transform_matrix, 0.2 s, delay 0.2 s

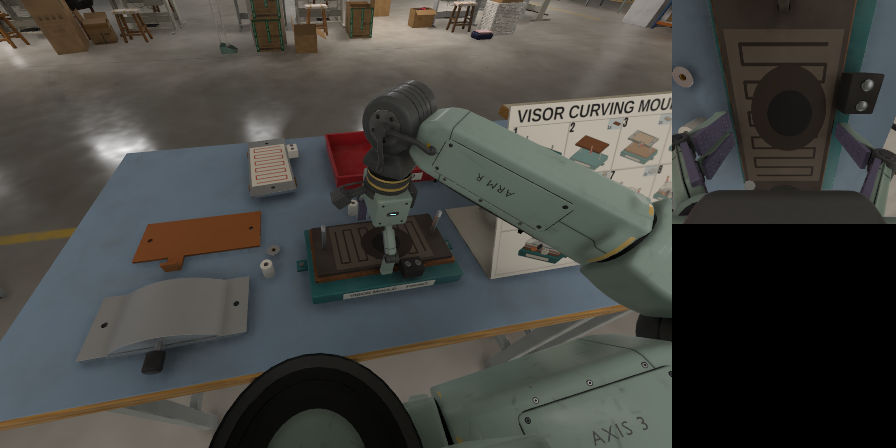R 520 -141 895, 0 0 -100, -100 1 0, 120. Base. Head -10 48. Camera 234 -14 1285, 66 -12 -74, -17 -98 0
matrix: -0.008 -1.000 -0.001 0.520 -1.000 0.008 0.004 -0.141 -0.004 0.001 -1.000 0.895; gripper: 0.120
base: 0.000 0.000 0.000
head: -0.174 0.836

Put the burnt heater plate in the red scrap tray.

gripper: 0.098
